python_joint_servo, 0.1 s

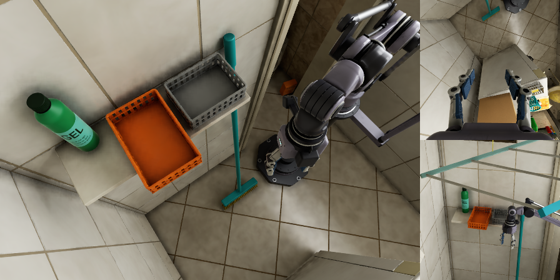R joints -9 20 63 9 85 128, 472 107 -1, 7 16 -98, -87 49 2, 66. Camera 698 131 579, -19 -29 -94, -82 57 -1
arm.servo_j([-0.150, 0.341, 1.097, 0.151, 1.475, 2.226])
arm.gripper.move(0.066)

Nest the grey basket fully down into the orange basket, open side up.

arm.servo_j([-0.219, 0.446, 0.954, 0.011, 1.545, 2.230])
arm.gripper.move(0.040)
